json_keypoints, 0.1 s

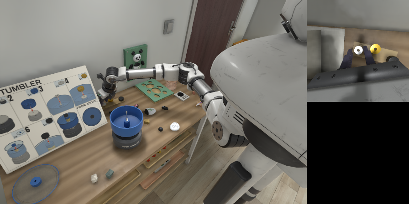R 834 280 41, 33 21 -92, 55 -84 0, 33. Base. Camera 59 410 671, 66 -40 -63, -46 -89 8
{"arm": {"points": [794.3, 254.2, 151.2, 819.2, 301.8, 40.6, 848.1, 257.2, 40.7]}, "base": [0.0, 0.0, 0.000]}

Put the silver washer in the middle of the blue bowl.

{"arm": {"points": [794.9, 253.5, 144.2, 819.8, 301.0, 33.6, 848.7, 256.4, 33.7]}}
